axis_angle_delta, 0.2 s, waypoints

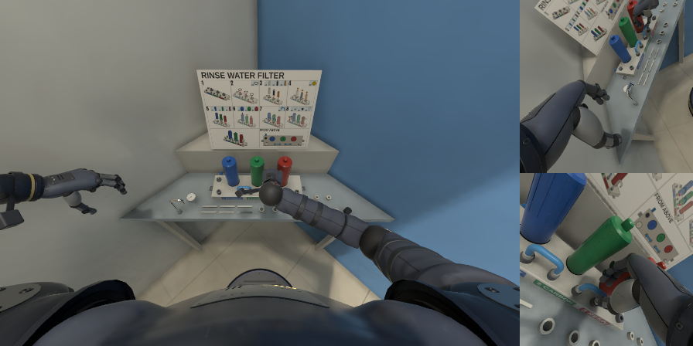R 502 -43 105, 17 -14 -98, 99 2 17, 22, tips 15 28 125, 24 65 125, 7 65 125, -10 41 65, -22 39 59. L 347 443 282, 1 0 -100, -79 62 0, 68, tips 15 -5 124, 24 -89 126, 6 -88 125, -10 -40 66, -22 -39 60. Base. Head 0 55. Camera 122 0 737, 57 0 -82, 0 -100 0

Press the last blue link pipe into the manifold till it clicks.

right position: 0.0 0.0 0.1; rotation: 0.21 -0.63 -0.75 0.1; gripper: 2.1; thumb: 0.0 0.1 0.0; index: 0.0 0.0 0.0; middle: 0.0 0.0 0.0; ring: 0.0 -0.1 0.0; little: 0.1 0.0 0.1
left position: 0.1 0.0 0.0; gripper: 6.9; index: 0.1 0.0 0.0; middle: 0.0 -0.1 0.0; ring: 0.0 0.1 -0.1; little: 0.0 0.0 -0.1
base: 0.0 0.0 0.0
